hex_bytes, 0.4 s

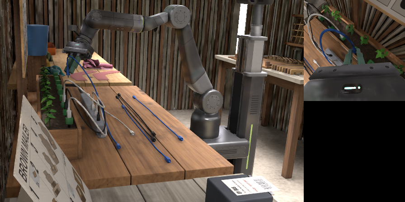R -317 255 1431, -29 76 -58, -91 -2 42, 13. Base. Camera 1275, 1 25 97, 100 -5 0

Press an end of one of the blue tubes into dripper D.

76982AA907BB8ED84BFFF800800800
